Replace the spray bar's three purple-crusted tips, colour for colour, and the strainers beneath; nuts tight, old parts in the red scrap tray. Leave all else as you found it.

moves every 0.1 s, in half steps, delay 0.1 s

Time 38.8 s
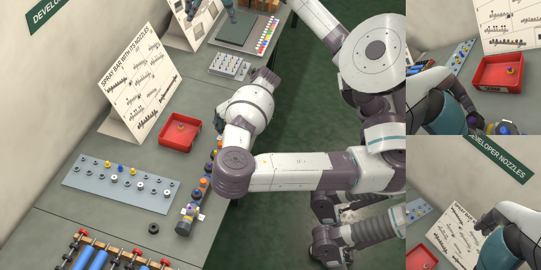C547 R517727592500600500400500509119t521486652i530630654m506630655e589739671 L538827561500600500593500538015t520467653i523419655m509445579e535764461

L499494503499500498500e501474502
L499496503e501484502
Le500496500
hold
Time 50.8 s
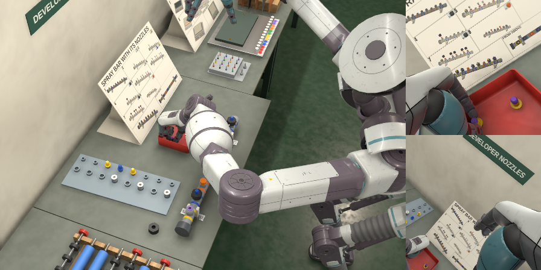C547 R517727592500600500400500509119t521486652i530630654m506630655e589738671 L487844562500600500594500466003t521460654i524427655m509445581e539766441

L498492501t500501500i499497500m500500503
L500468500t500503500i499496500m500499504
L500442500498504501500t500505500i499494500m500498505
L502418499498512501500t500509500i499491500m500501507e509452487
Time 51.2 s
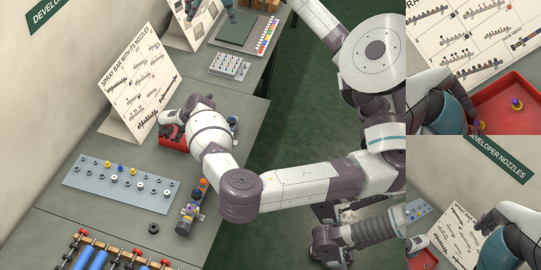C547 R517727592500600500400500509119t521486652i530630654m506630655e589738671 L487839562500600500594500466010t521464654i523422655m509444584e540763440

L507408493500518500500t501510500i499490500m500502505e514446477
L520410476500520500500t500509500i499491500m500501505
L537430453500520500500t500505500
L550460433502520499500t500502500m500500502
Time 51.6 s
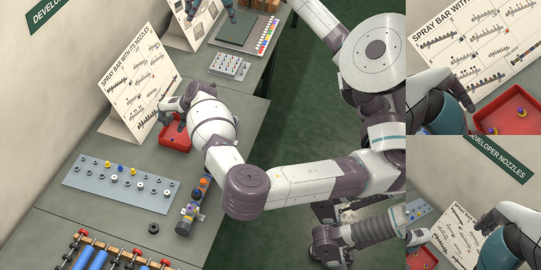C547 R517727592500600500400500509119t521486652i530630654m506630655e589738671 L490821558499600500589500454026t521475654i522411655m509445591e544754432

Re499500498 L560486419501520497500e548496404
L563500413499522498500e554500402
L566502413499522498500e560506400
L566502413501520497500e566512402
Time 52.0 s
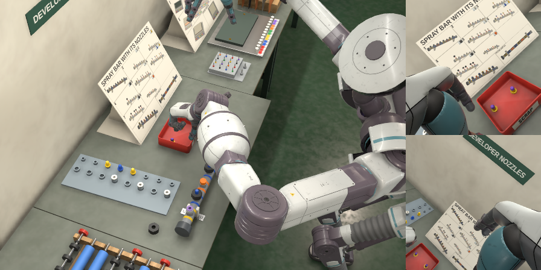C547 R517727591500600500400500509119t521486652i530630654m506630655e589738671 L502817541499600500581501441028t521476654i522409655m509445593e555754411

L565504416500520496500e567516408
L560504419498520497500e569512414
L555504425499518498500e567510427
L547504440499514498500
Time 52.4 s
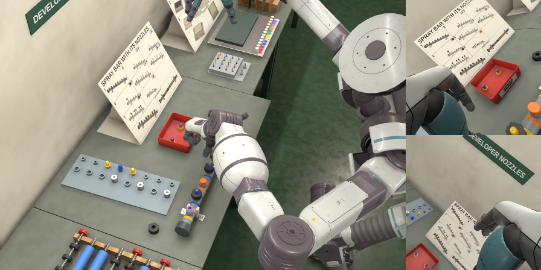C547 R517727591500600500400500509119t521486652i530630654m506630655e589738671 L515818524499600500571501430028t521476654i522409655m509445593e570757393

L534504457
L517504478501504497500
hold
L498502501499500498500
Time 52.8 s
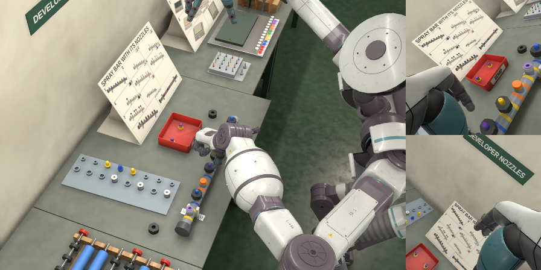C547 R517727591500600500400500509119t521486652i530630654m506630655e589738671 L521818516499600501567501426028t521476654i522409655m509445593e576759387

L498500501
hold
L505508504
L516534521
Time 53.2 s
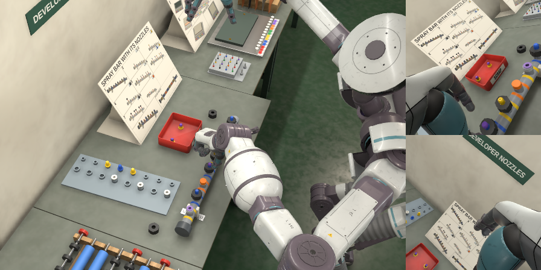C547 R517727592500600500400500509119t521486652i530630654m506630655e589738671 L521818516500600500567500426028t521476654i522409655m509445593e575759387

L522554531
L517554523e482516516
L503540508
L487518506500500500500
